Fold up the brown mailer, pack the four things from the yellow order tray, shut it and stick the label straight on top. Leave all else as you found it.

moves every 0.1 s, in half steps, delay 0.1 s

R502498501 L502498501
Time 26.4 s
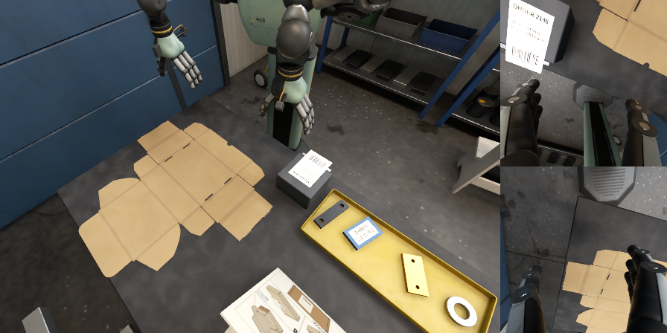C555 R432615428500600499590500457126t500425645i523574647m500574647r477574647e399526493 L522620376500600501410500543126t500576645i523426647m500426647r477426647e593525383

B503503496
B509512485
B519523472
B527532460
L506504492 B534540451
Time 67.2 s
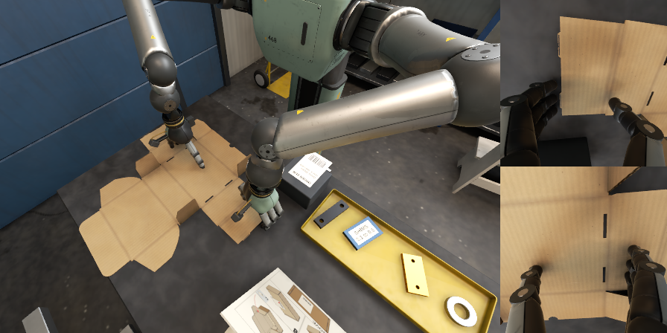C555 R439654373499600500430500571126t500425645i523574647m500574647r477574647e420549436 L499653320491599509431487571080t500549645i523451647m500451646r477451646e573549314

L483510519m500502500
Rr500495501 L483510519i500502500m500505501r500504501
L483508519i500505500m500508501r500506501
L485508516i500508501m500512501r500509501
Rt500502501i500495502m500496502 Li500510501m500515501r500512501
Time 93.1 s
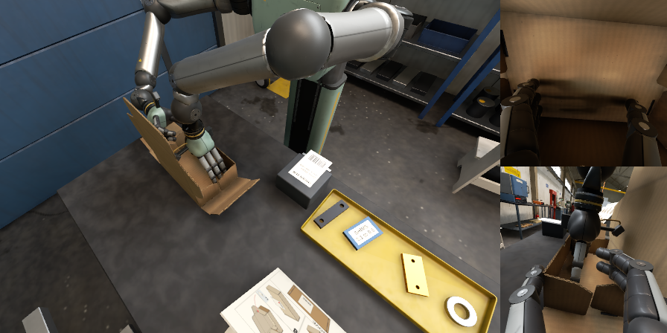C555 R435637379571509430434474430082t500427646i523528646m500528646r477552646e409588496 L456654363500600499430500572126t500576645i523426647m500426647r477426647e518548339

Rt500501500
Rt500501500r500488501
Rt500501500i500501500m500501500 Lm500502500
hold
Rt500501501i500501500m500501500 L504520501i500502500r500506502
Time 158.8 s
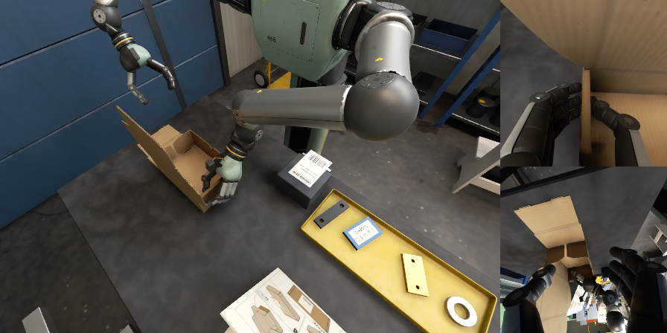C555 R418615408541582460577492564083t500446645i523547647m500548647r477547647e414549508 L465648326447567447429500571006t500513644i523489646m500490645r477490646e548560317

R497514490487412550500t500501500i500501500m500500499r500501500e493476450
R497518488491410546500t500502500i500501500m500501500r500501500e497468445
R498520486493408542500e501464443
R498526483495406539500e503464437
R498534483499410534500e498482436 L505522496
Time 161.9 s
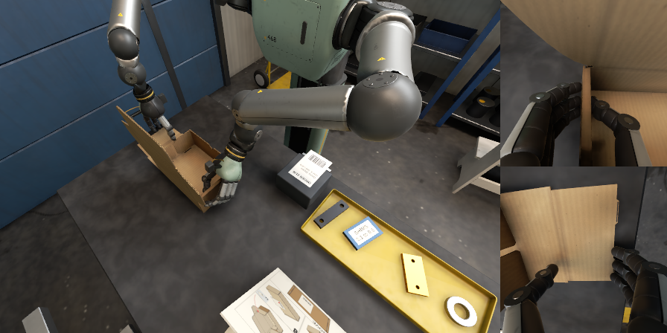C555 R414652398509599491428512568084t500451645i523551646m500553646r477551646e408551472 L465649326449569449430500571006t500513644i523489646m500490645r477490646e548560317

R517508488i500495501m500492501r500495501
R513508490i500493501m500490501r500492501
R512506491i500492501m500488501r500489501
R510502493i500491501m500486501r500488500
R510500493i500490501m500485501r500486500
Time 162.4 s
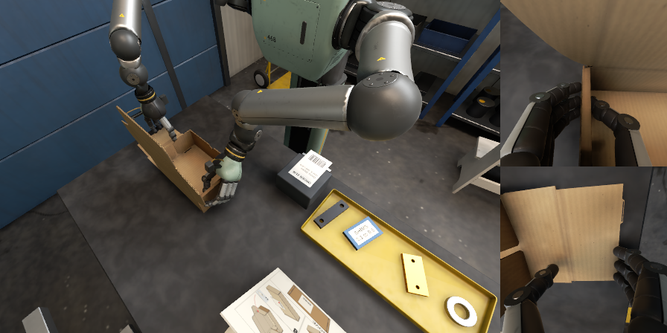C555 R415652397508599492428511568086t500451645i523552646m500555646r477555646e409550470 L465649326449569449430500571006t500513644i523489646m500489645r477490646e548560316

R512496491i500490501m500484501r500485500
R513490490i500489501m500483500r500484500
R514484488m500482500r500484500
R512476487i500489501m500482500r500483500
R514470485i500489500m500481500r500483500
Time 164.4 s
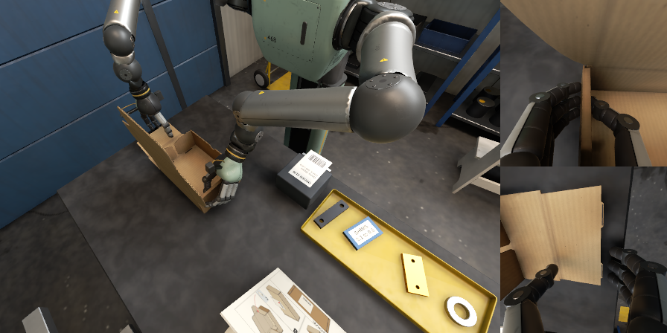C555 R411651401510599491428514568077t500451645i523548647m500546647r477546647e408552476 L465649326448569450430500571006t500513644i523489646m500489646r477489646e549560316

hold
R501502498
hold
R504502498
R513502492
R524502485
R531502479
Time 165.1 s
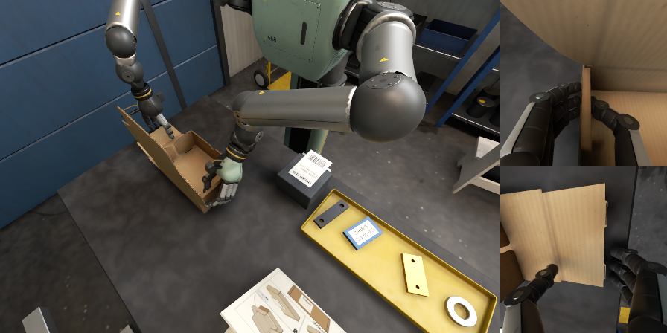C555 R411652400510599490428514568079t500451645i523548647m500547647r477547646e408553475 L465649326448569450430500571006t500512644i523489646m500489646r477489646e549560316

R533494473i500498500
R525468477498500496500
R519440482493500492500i500499500m500497500
R520424480490500490500i500498500m500495500
R525420477487500488500r500498500
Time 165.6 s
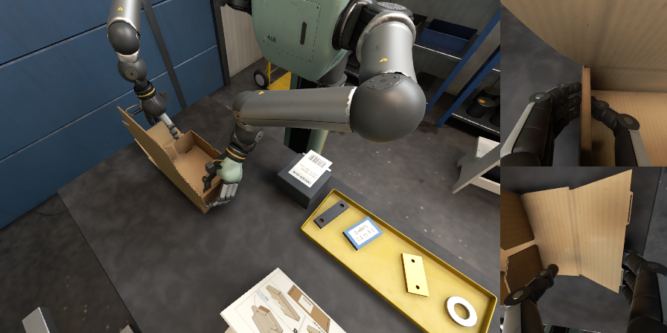C555 R418646395512599489428517568081t500451645i523548646m500551646r477549646e408551473 L465649326448569450430500572006t500512644i523489646m500489646r477489646e549560316

R530418470485500484500m500496501r500499500e506476522
R537422465485500481500
R545426457485500481500
R552438452486500485500
R560450445m500498500
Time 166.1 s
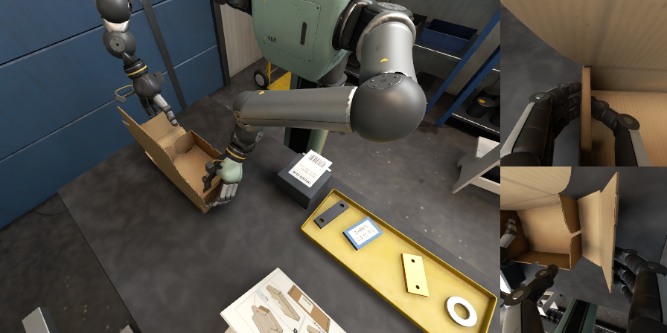C555 R428624386526593475432536564078t500451645i523548646m500547647r477548646e410546478 L465649326448569450430500572006t500513644i523489646m500489646r477489646e549560316

R565464441i500499500
R564480438i500500501
R556488447i500500501
R511482488504500505500i500499500
R467472530509500512500i500499500
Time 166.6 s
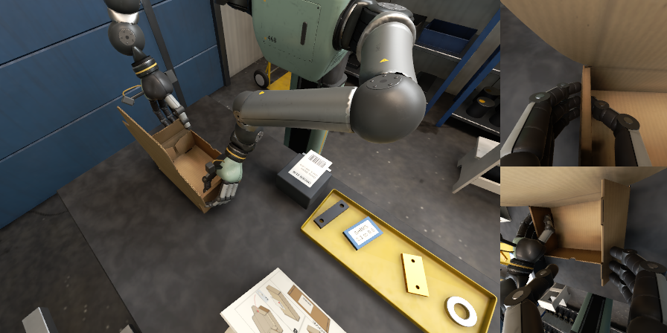C555 R444615371529592473434540563078t500451645i523548647m500547647r477548646e412542465 L465649326448569450430500571006t500513644i523489646m500489646r477489646e549560316

R444468553514500515500e515458516
R444470553516500515500
R466480532512500511500m500500499
Rm500501500
R499500502m500502500
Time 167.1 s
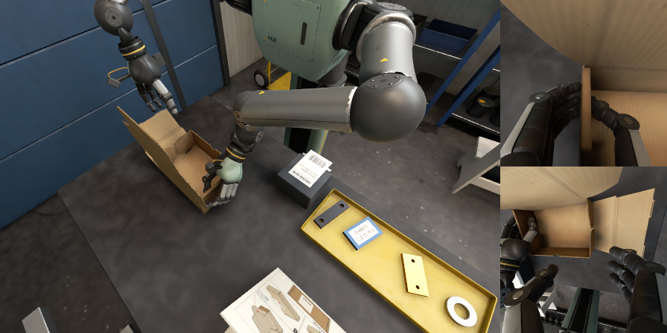C555 R433608381519597482430526567077t500451645i523547647m500546647r477548646e415534468 L465649326448569450430500571006t500513644i523489646m500489646r477489646e549560316

hold
hold
R500500500
hold
R499502502
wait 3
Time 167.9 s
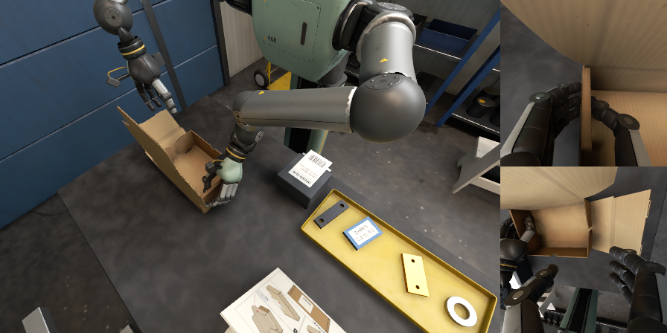C555 R433608382518597483430524567078t500451645i523547647m500547647r477548646e415533468 L465649326448569450430500571006t500513644i523489646m500489646r477489646e549560316

R459512521497502510500t500503500i500497500m500497500r500496501
R415524543493504520500t500507500i500494500m500493500r500495501
R399528554490504523500t500510500i500496500m500495500r500495500
R400530552490504523500t500503500i500496500m500495500r500496500
R403536545488504519500t500501500i500495500m500495500r500496500e490528566
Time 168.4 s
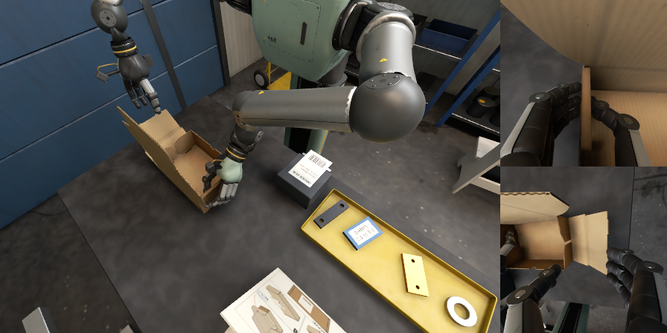C555 R415613391504597478429518568067t500457645i523543647m500542647r477543647e413537478 L465649326448569450430500571006t500512644i523489646m500489646r477489646e549560316

R408546538486504515500t500503500r500495500
R413560535483504509500i500499500m500499500r500499500
R425572526479504504500t500511498i500496499m500496499r500496499
R449590511478504503500t500502500i500498500m500499500r500498500
R474594498478504503500i500499500
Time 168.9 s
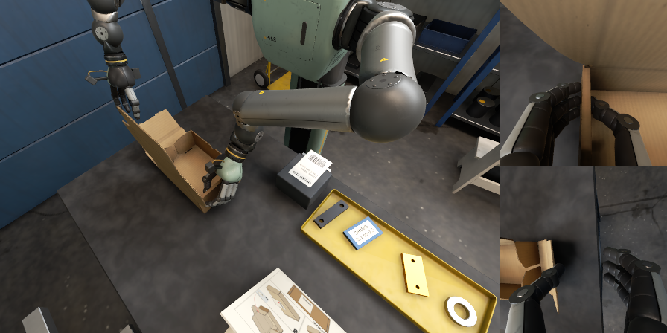C555 R393627399494593465429521567059t500461645i523539647m500538647r477539647e410549496 L465649326448569450430500571006t500513644i523489646m500489646r477489646e549560316

R492562494484504501500
R499520494
R504500495
hold
hold
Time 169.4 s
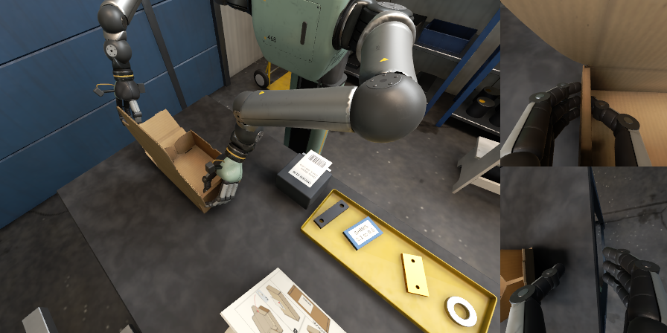C555 R389640399492589455430528566058t500462645i523537647m500538647r477537647e410558502 L465649326448569450430500571006t500513644i523489646m500489646r477489646e549560316

hold
hold
R502500497
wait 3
R526500479492502501500
R547498461482504501500e500506503
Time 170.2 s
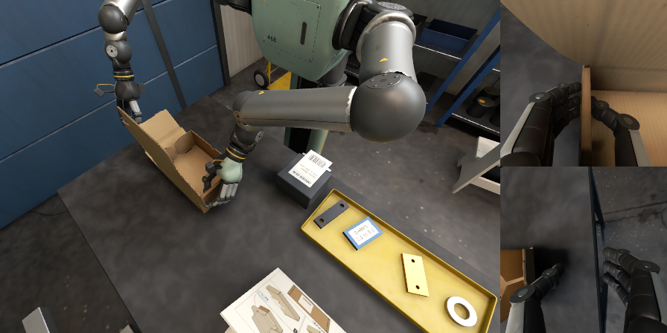C555 R389640399493589455430528566058t500462645i523537647m500538647r477537647e410558502 L465649326448569450430500571006t500512644i523489646m500489646r477489646e549560316

R551480456478506503500
R550460458474508505500
R550454458474508505500t500499500
R556456452475508503500
R560464448478510506500
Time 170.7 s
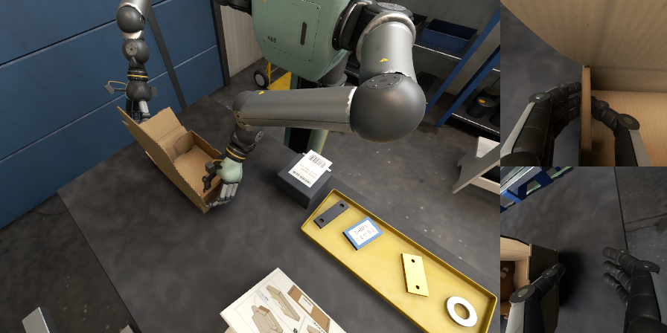C555 R402633387486577438433539563058t500462645i523537647m500538647r477537647e410560504 L465649326448569450430500572006t500512644i523489646m500489646r477489646e549560316

R565472444478510506500e490494460
R561484446481508508500e489494449
R560494448484508508500e488494436
R551510453488506506500t500498500e490498430
R541520459491504506500t500498499e492504434
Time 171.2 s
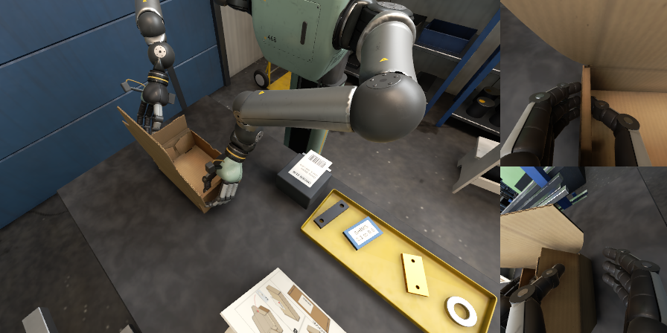C555 R418627372476564427436546561058t500462645i523537647m500538647r477537647e408558493 L465649326448569450430500572006t500512644i523489646m500489646r477489646e549560316

R532526464e493516440
R527532471e496516446
R521536476499502502500e498516456
R513534482e499520469
R506534489504500505500t500498501
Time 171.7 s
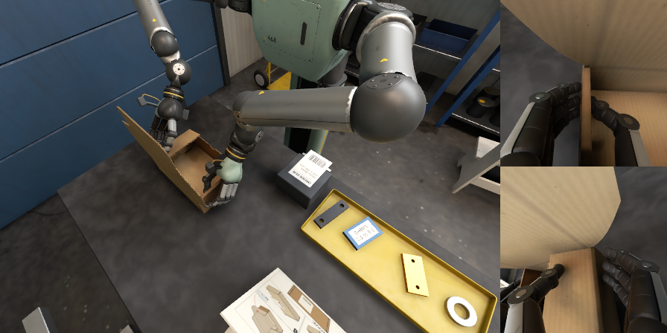C555 R426634363472559424436547561059t500461644i523537647m500538647r477538647e406561478 L465649326448569450430500572006t500513644i523489646m500489646r477489646e549560316

R500530493507500508500
R501520496505500506500r500496500
Rt500503500i500498500m500499500r500498500
Rt500507500i500497500m500497500r500497500
Rt500510499i500495499m500495499r500495499
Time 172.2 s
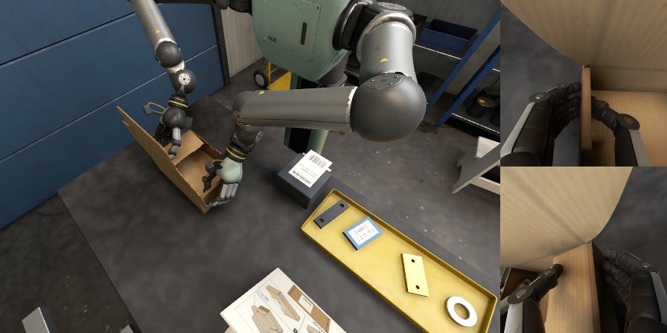C555 R426640362469560426434542562061t500459645i523537647m500537647r477540647e406563473 L465649326448569450430500571006t500513644i523489646m500489646r477489646e549560316

hold
Rt500506500m500497500
R500502500t500503500i500499500r500495500
Rt500501500i500500501m500500501r500496500
R501502498502500501500t500502500m500499500r500494500
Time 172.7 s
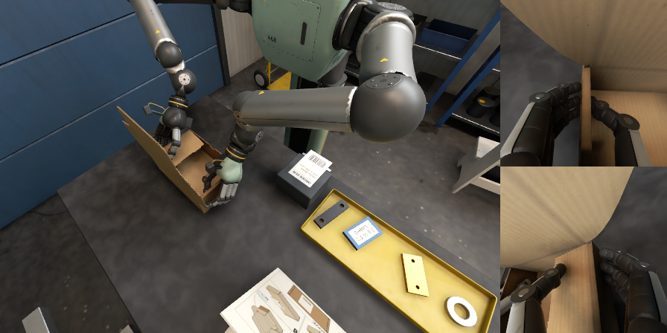C555 R426640362469560426434542562052t500464645i523533646m500533646r477540646e406563473 L465649326448569450430500571006t500513644i523489646m500489646r477489646e549560316

R501510496508500506500t500511498i500496499m500495499r500489499
R500516493515500514500t500521495i500490498m500489498r500484499
R500518493518500519500t500525493i500488498m500487498r500483498
R504518495517500518500t500516495i500493498m500490498r500486498
R504518495515500514500t500510498i500493499m500490499r500487499
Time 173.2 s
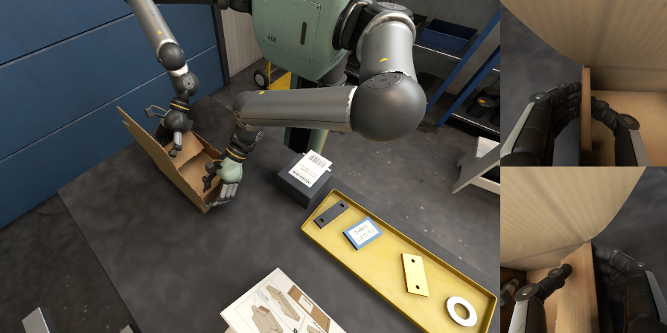C555 R426642362463563432431530566034t500476642i523525645m500528645r477533646e408561464 L465649326448569450430500572006t500512644i523489646m500489646r477489646e549560316

R504518495513500512500t500501501i500497500m500494500r500493500
Rt500496502i500500501m500497500r500496500
Rt500493503i500502501m500499501r500499501
R504506495501500498500t500493503i500502501
Rt500494502m500499501r500499501
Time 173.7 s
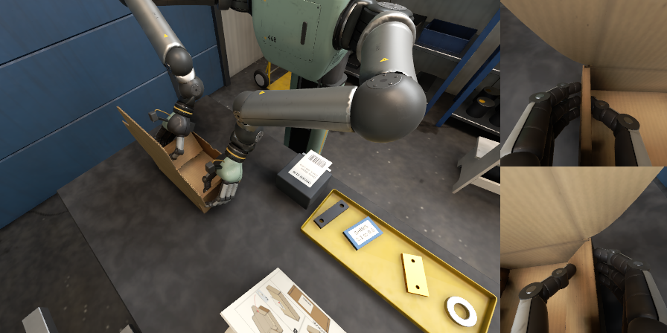C555 R426644362457565438429518568030t500479643i523524645m500527646r477530646e410559455 L465649326448569450430500572006t500512644i523489646m500489646r477489646e549560316

Rt500495501i500501500r500499500
Rm500498500
Ri500501500m500496499
R502504497503500502500t500506499i500495499m500491498r500492499
R502508497507500508500t500517495i500490498m500486496r500487497
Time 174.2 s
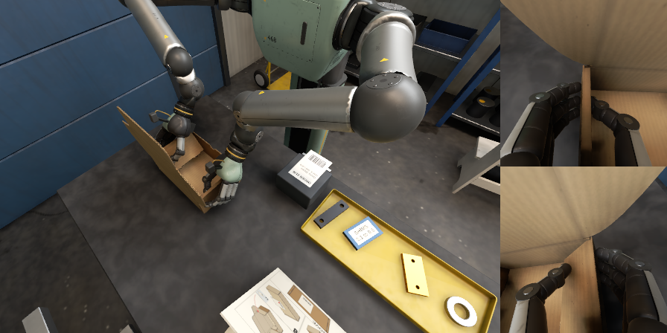C555 R426644361457566438429517568039t500472644i523526646m500528647r477532647e410559454 L465649326448569450430500571006t500513644i523489646m500489646r477489646e549560316

R501508498508500509500t500526490i500485497m500481495r500482496
R503508500511500508500i500486496m500482495
R504506498510500507500t500519492i500484495m500480494r500483496
R507504498508498506500t500513495i500484495m500481494r500484496
R506504499506498505500
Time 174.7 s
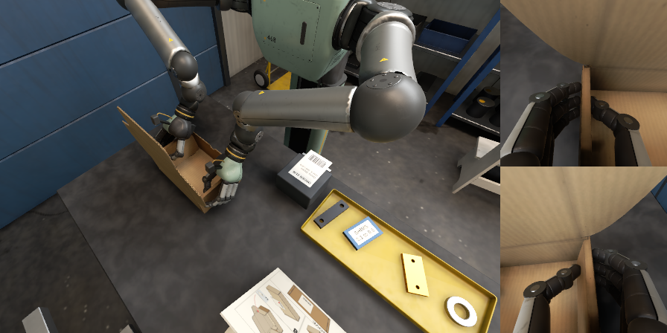C555 R425646362451566443428506569015t500488640i523520645m500521645r477522645e413558447 L465649326448569450430500572006t500512644i523488646m500489646r477489646e550560316

R503506500505500504500i500484495r500486496
R502506501503500502500i500484495r500487496
R500506503503500502500i500484495
R496506505
R494506508
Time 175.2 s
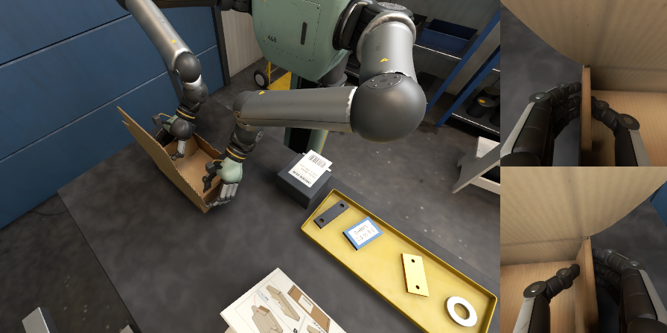C555 R424646362449566445428501569014t500487641i523519645m500519645r477520645e414558444 L465649326448569450430500571006t500512644i523488646m500489646r477489646e549560316

R493508510
R494508508504500501500
hold
hold
R495510506
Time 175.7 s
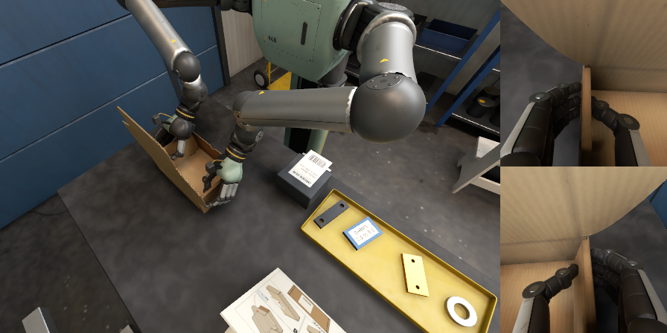C555 R424646363449566445427501569014t500485641i523517645m500517645r477518645e414558445 L465649326448569450430500571006t500513644i523489646m500489646r477489646e549560316

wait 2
R498504506498500496500
R499500504493500490500t500515495i500485494r500491497
R498496506488500486500
R496494509486500485500
R494494508488500486500t500519492i500485494m500484494r500487495
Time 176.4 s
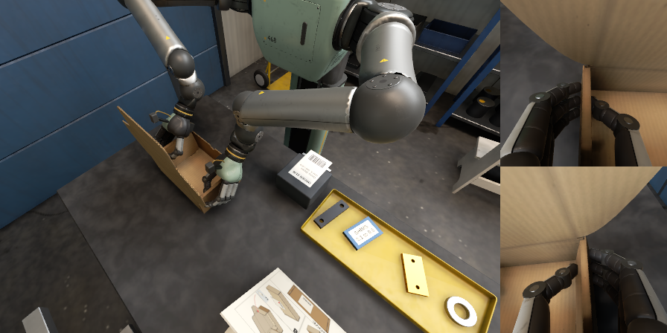C555 R424645364454566440428512568014t500484642i523515645m500517645r477519646e411559452 L465649326448569450430500572006t500513644i523489646m500489646r477489646e549560316

R495494506490500490500
R494496505495500494500
Rt500521491i500489496r500486496
R495496504498502499500
hold
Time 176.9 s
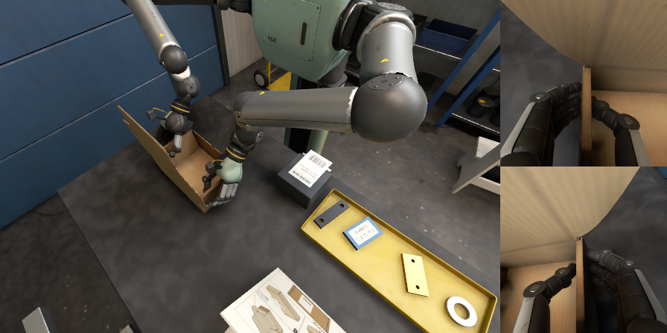C555 R424645364459566437429520567014t500483643i523512645m500515645r477518646e408561462 L465649326448569450430499572006t500513644i523489646m500489646r477490646e550560316

hold
R498502499505502506500
R500508497510502513500e515488451
R501510496512502511500
R501514496513502512500
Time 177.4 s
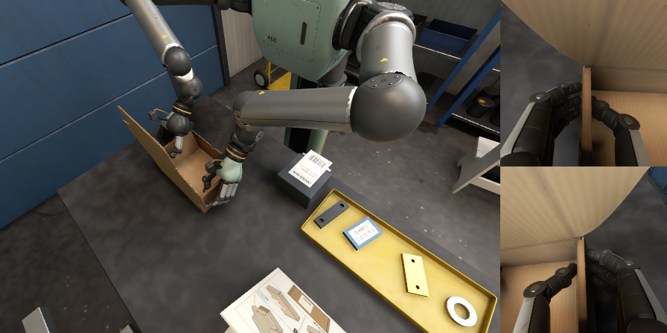C555 R424645364455566439428514568013t500483643i523513645m500515645r477517646e409560457 L465649326448569450430500572006t500513644i523489646m500489646r477490646e549560316

R500520497512500511500i500487494m500486495r500488495
R498526499510500507500
R497530500t500523488i500488495m500487495r500489495
R496534502
R496534502
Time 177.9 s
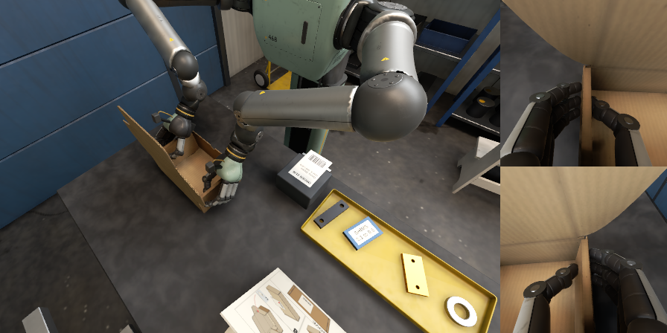C555 R424646364450565442428505569013t500485642i523516645m500516646r477517645e412559449 L465649326448569450430500572006t500513644i523489646m500489646r477490646e549560316

R495534504
hold
hold
R500518500509500502500t500511496i500493498m500493498r500494498
R505506496512500501500t500501500i500499500m500499500r500500501
R509506494512500497500t500499500i500500499m500501500r500501500
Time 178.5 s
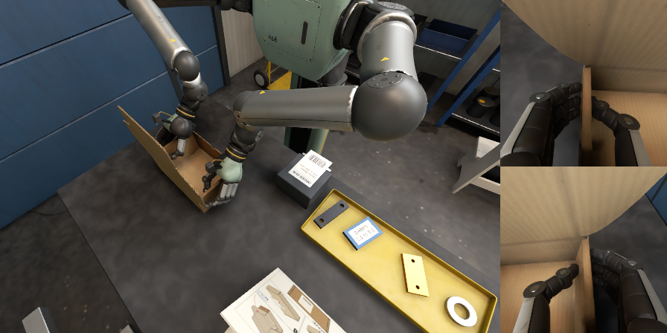C555 R424646364449566444428503569014t500486641i523517646m500518646r477518645e413559447 L465649326448569450430500572006t500513644i523489646m500489645r477490646e549560316

R511508496514498495500i500499500
R510510497516498495500t500499500i500499500r500500499
R511512498519500495500t500499500m500498499
R510512500519500492500t500499500i500496499
R510512500517500491500m500496499r500498499
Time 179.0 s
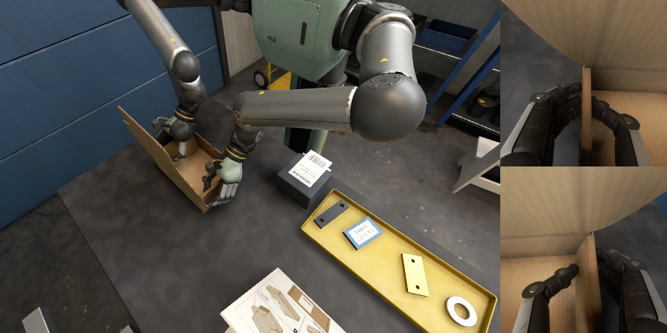C555 R426648363452575454428496569020t500484642i523523647m500522646r477522646e415557442 L465649326448569450430500572006t500513644i523489646m500489645r477490646e550560316

R507510500510500493500i500494498r500497499
R507508500505500496500i500493498m500495499r500497499
Ri500492497m500494498
Ri500491497m500493498r500496499
hold
Ri500490497m500493498r500496499
Rt500498502i500495499m500497500r500499501
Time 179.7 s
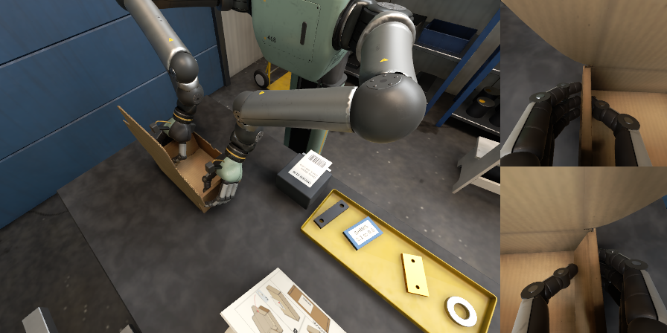C555 R426649364455579459428494569021t500483642i523522646m500521646r477521645e416556441 L465649326448569450430500572006t500513644i523489646m500489645r477490646e550560316

R506504499500498497500t500509498i500492498m500493498r500495499
R504502501498498496500t500519492i500487496m500488496r500489497
R503502502496500492500t500523489i500485495m500486495r500487495
R501502506493500490500t500522489i500484495m500484495r500486495
R500500507490500487500i500484495r500486495
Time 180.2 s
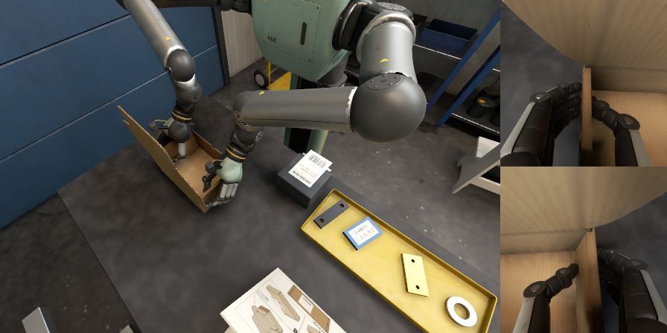C555 R426649364458580457428499569017t500486642i523521646m500520645r477520645e415557444 L465649326448569450430500572006t500513644i523489646m500489645r477490646e549560316

R500498507488500486500t500520490m500485496r500486496
R500498507486498485500r500486496
R501496506486498485500i500489497m500487496r500486496
R499496504488500486500t500515492
R500496503488500489500t500517491r500486495
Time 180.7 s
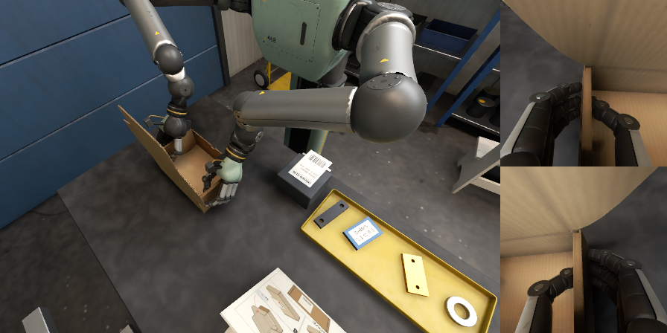C555 R424649366467579448428515568004t500491641i523512644m500514645r477515645e409560457 L465649326448569450431500572006t500513644i523489646m500489645r477490646e550560316

R500496503i500492498r500485495
hold
Rt500520489
hold
Lt500493498i500503499r500503499
hold
Rt500518491i500494498m500489497
R506500499501502506500t500515493i500496499m500491498r500487496
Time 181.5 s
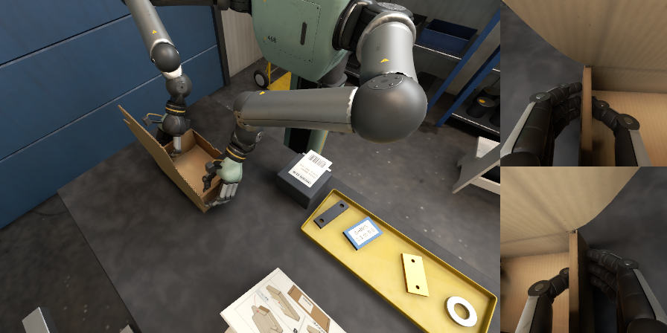C555 R424649366470578445429520567005t500491642i523511645m500513645r477515645e408562463 L465649326448569450431499572006t500513644i523489646m500490645r477490646e550560316

R508500499504502515500t500512494i500497499m500493498r500489496
R510500497503502520500t500511495i500498499m500494498r500490497e516486446
R508498496503502520500t500509496r500491497e517486448
R505500496501502516500t500508497m500494498r500492498
R505504496497500510500t500507497
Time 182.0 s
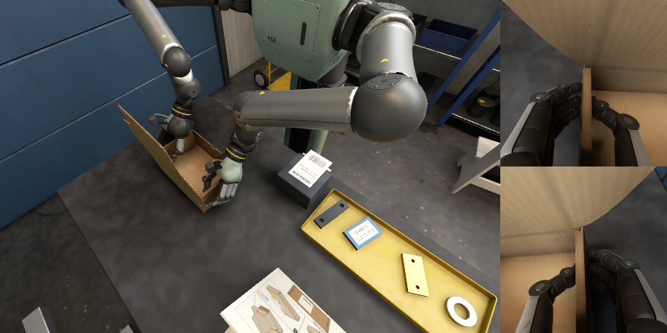C555 R425649366458574448428507569005t500491642i523514646m500514646r477515645e410559453 L465649326448569450431500572006t500513644i523489646m500489645r477490646e550560316

R504510498498500506500t500506497m500494498r500493498
R504514498
R504520498i500497499m500495498r500494498
R503526500
R503526500t500505498i500496498r500496499
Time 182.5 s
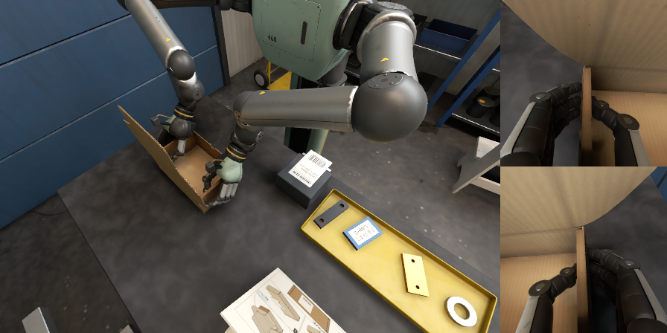C555 R425649366455573448428505569005t500491642i523514646m500514646r477514645e411560450 L465649326448569450430500572006t500513644i523489646m500489645r477490646e550560316

hold
hold
hold
R503528500
R503532500
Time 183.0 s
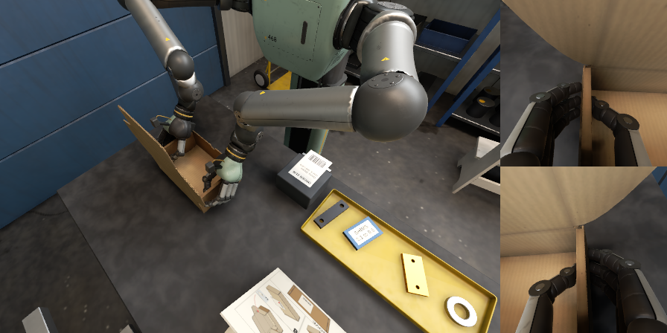C555 R425650366456573448428505569005t500491642i523514645m500514646r477515645e411560450 L465649326448569450430500572005t500513644i523489646m500489646r477490646e550560316

R503532500
R503532500
hold
R503530500494500505500
hold
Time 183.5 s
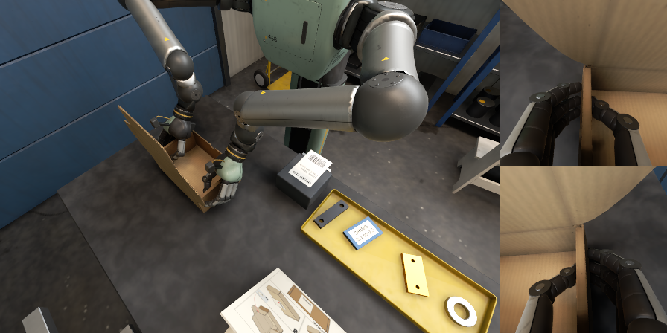C555 R425650366457575449428505569005t500491642i523514645m500514646r477515646e411560450 L465649326448569450430500572005t500513644i523489646m500489646r477490646e550560316

hold
R503520500t500504498i500497499m500496499r500496499
R503512500t500501500i500499500m500499500r500499500
R503502500t500499500i500501500m500501500r500501500
R502496497494500508500
R500492497493500510500t500499500i500501500m500501500r500501500
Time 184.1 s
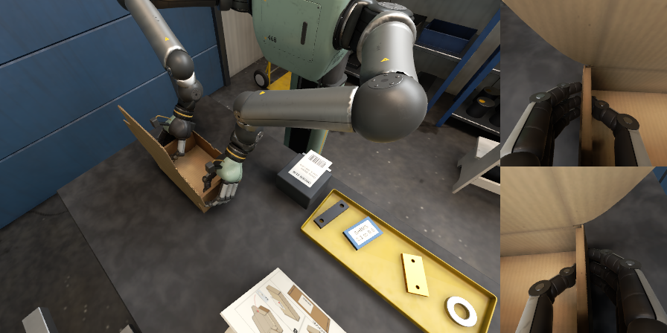C555 R425650366457574449428505569007t500490643i523514646m500515646r477516646e411560451 L465649326448569450430500572005t500513644i523489646m500489646r477490646e550560316

R500490497494502511500t500499500
Rt500497500i500503500m500503500r500503500
R501498498t500490501i500507500m500506500r500507500
R500500500499500502500t500488501i500509500m500508500r500508500
Rt500489501i500506500m500505500r500505500
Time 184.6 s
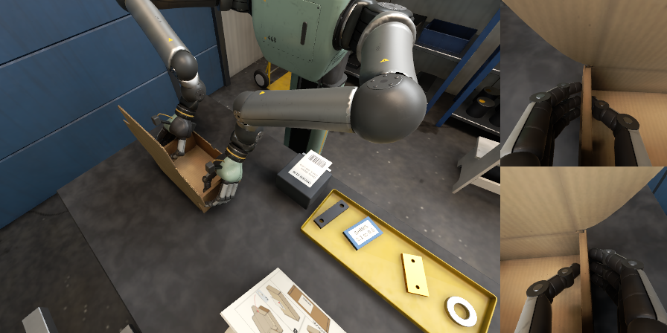C555 R425648365452570447428503569015t500486643i523518646m500519646r477520646e412560448 L465649326448569450430500572005t500513644i523489646m500489646r477490646e549560316

Rt500493501
Rt500495501m500501500 L504520498t500496498i500502499m500502500r500502499
R502500501t500494501i500504501m500504500r500504500 L504508498t500499500i500501500m500501500r500501500
R502498501t500491500i500507500m500508500r500507500 L503496500t500501500i500499500m500499500r500499500
R502490501t500492500i500507500 L503488500
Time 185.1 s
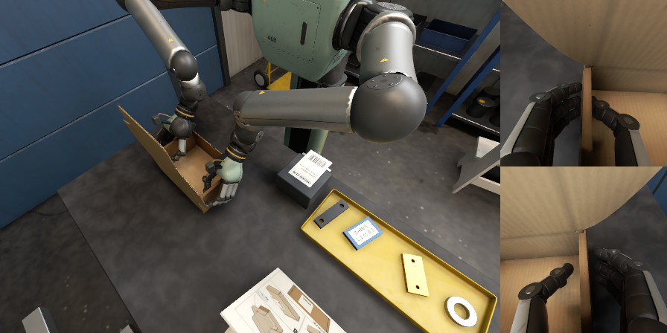C555 R425648365452570447428503569032t500474644i523525646m500525646r477525646e412560448 L465649326448569450430500572006t500514645i523489646m500489646r477490646e549560316

R505478504503500500500i500504500 L503476502495498504500i500499500m500499500r500498500
R515440514514500491500 L514440515510498490500t500500499i500498500m500498500
R523406525526500479500e511418518 L527406528525496477500t500503500i500497500m500497500r500497500e521404516
R523398543532500474500e520392533 L544398528530496470500t500507500i500493500m500493500r500493500e533386523
R519406557535500474500e527390543 L558406526533498467500t500510500i500490500m500489500r500489500e549396525
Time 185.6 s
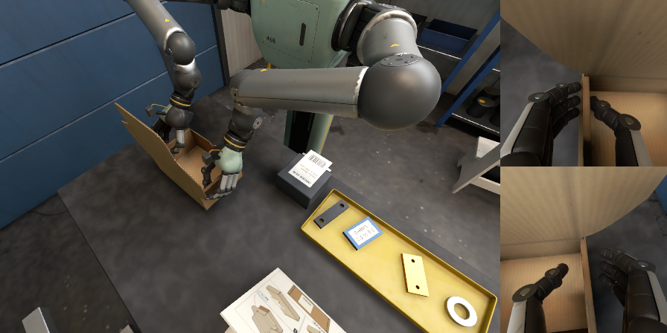C555 R427636368458578454428502569047t500467645i523531646m500532647r477531646e413549451 L468637328455577455429500571010t500515644i523487646m500487646r477487646e551549318

R512420574535500471500e518416562 L577420518533498467500t500512500i500488500m500487500r500487500e569420518
R505440582531502473500e514440568 L583438510530498470500t500512500i500488500m500487500r500487500e571438516
R502466554519500482500e510464543 L552464507520500480500t500513500i500488500m500487500r500488500e543462513
L519484505t500513500i500488500m500488500r500488500e514484505
Lt500513500i500488500m500488500r500488500
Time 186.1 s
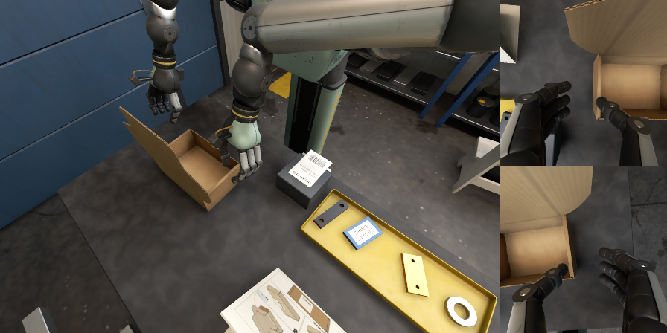C555 R431618385478595476428500570047t500467644i523531646m500532647r477531646e418528466 L486618333477594476428500570043t500531645i523471646m500470646r477470646e567529323

R500502500 Lt500512500i500488500m500488500r500488500
Lt500511500i500490500m500490500r500490500
Lt500507500
R504498505
R502498507 L503498502
